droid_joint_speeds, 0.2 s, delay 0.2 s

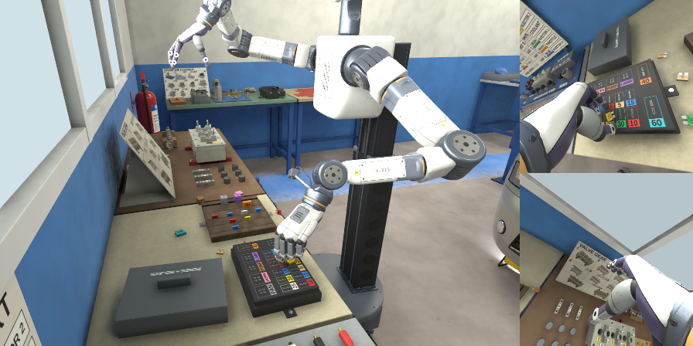R joints 100 24 -69 92 -115 99 -118, 595 -64 1261, 0 0 -100, 100 0 0, 96, tips 15 -12 123, 21 106 124, 4 106 125, -13 107 122, -28 104 102. L joints -34 51 21 113 31 -57 41, 387 514 855, 0 -1 -100, -88 -47 1, 18, tips 15 -24 124, 15 -69 126, 6 -43 74, -10 -40 66, -21 -39 59. Torso joints 763. Base. Camera 579 1133 1352, -17 -90 -39, -98 19 0

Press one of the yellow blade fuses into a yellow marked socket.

[0.00, 0.00, 0.00, 0.00, 0.00, 0.00, 0.00, 0.00, 0.000, 0.000, 0.000, 0.000, 0.000, 0.000, 0.000, 0.000, 0.000, 0.000, 0.000, 0.000, 0.000, 0.000, 0.000, 0.00, 0.00, 0.00, 0.00, 0.00, 0.00, 0.00, 0.94, 0.000, -0.023, -0.001, 0.005, 0.022, 0.002, 0.000, 0.000, 0.000, 0.000, 0.000, 0.000, 0.000, 0.000, 0.000, 0.000, 0.000, 0.000, 0.00]
